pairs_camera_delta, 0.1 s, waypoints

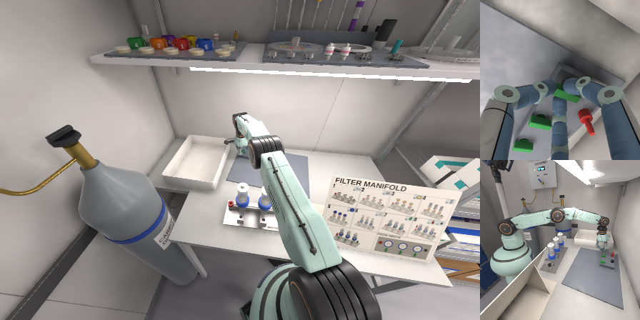R 12 -51 1018, 3 61 79, 26 -77 58, 11, tips 0 -14 146, 12 6 146, -12 6 145. Base. Camera 724, 0 -72 -69

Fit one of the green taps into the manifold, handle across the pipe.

position x=+0 y=-22 z=-49 grip=-11 thumb thumb_x=+0 thumb_y=+6 thumb_z=-3 index index_x=-9 index_y=-5 index_z=-5 middle middle_x=+9 middle_y=-4 middle_z=-4 | base forward=+0 left=+0 turn_left=+0.0
